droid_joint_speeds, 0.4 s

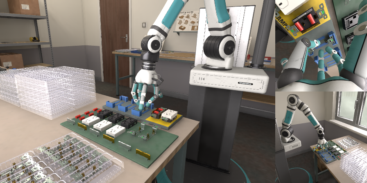R joints 39 14 133 2 26 49, 378 -256 809, 10 -7 -99, 0 -100 7, 23, tips 0 -18 147, 111 -36 129, 13 18 147, -11 15 147, -115 -38 126. Torso joints 573. Base. Camera 1071 61 1103, -85 -43 -30, -45 89 0

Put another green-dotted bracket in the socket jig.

[-0.52, 0.48, -0.81, -0.17, 0.70, 0.34, 0.86, 0.000, 0.000, 0.000, 0.000, 0.000, 0.000, 0.000, 0.000, 0.000, 0.000, 0.000, 0.000, -0.001, 0.000, 0.000, 0.000, 0.000, 0.000, 0.000]
